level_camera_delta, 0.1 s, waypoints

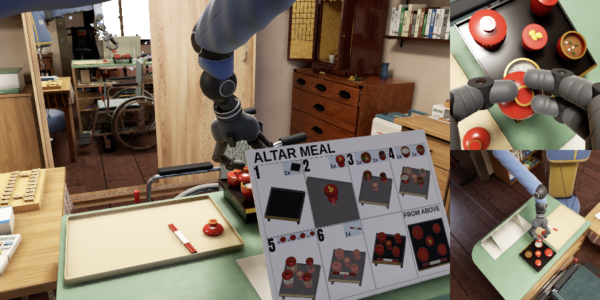R 59 363 919, 28 87 40, 95 -18 -27, 9, tips 0 -19 159, 15 8 159, -15 17 161. Base. Camera 502, 0 33 95, 100 0 0

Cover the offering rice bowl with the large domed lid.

R513511519495499504491t500503499i500501500m500495498 B500501500
